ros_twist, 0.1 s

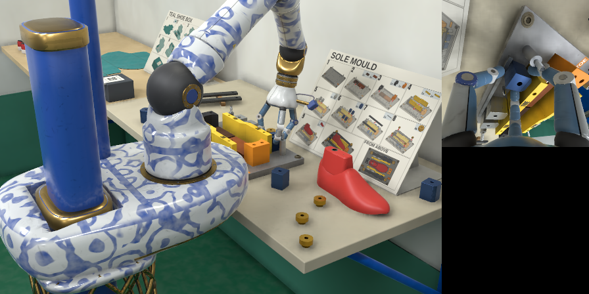R 481 234 879, -21 1 -98, -98 2 21, 47, tips 0 -31 146, 28 16 146, -28 16 147. Base. Camera -402 -961 1487, 47 79 -40, 86 -51 -1

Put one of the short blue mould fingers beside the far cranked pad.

twist: {linear: {x: 0.002, y: 0.001, z: 0.056}, angular: {x: 0.00, y: 0.00, z: 0.00}}
gripper: {position: 0.047}
thumb: {thumb_x: 0.000, thumb_y: 0.000, thumb_z: 0.000}
index: {index_x: 0.000, index_y: 0.000, index_z: 0.000}
middle: {middle_x: 0.000, middle_y: 0.000, middle_z: 0.000}
cmd_vel: {linear: {x: 0.000, y: 0.000}, angular: {z: 0.00}}
